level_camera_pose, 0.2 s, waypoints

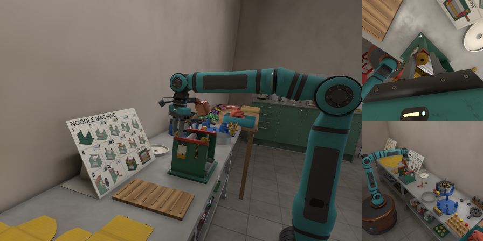R 6 255 915, 0 100 0, -57 0 82, 37. Base. Camera 455, 2 21 98, 100 -8 0
R501564479500600500443500582037 B500500500

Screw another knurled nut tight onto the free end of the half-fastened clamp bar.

R501564479499600500405499533037
